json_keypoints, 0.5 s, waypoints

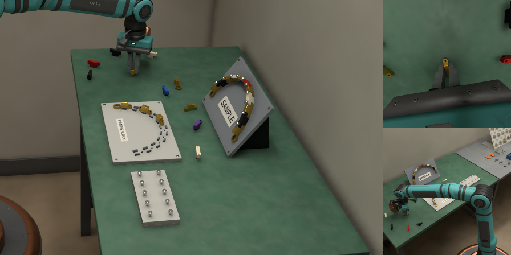R 516 472 21, 0 0 -100, -100 9 0, 10. Camera 738 -1436 1027, 0 84 -54, 99 6 9
{"arm": {"points": [516.2, 471.9, 140.8, 530.7, 470.2, 20.8, 500.6, 473.0, 20.9]}}

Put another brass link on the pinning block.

{"arm": {"points": [524.8, 448.5, 183.3, 534.8, 447.5, 63.3, 514.7, 449.6, 63.4]}}
